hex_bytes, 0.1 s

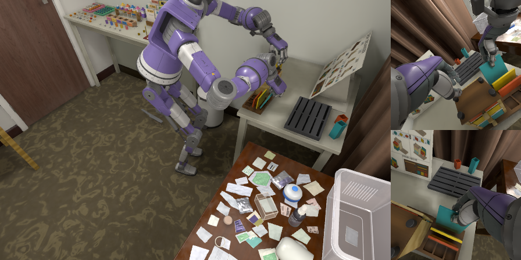R 367 718 909, -3 89 45, 78 30 -54, 1, tips 15 39 124, 24 55 126, 6 55 125, -10 43 56. L 402 638 1056, 13 98 -12, -70 18 69, 16, tips 14 -31 124, 24 -62 125, 7 -62 125, -10 -40 66. Base. Camera 1590, -2 74 68, 100 3 0

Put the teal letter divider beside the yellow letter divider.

7FC814824800800800FFF800800800800800800800800800800800800800800800800800800D6B800800800800800800800800800800800800800800800
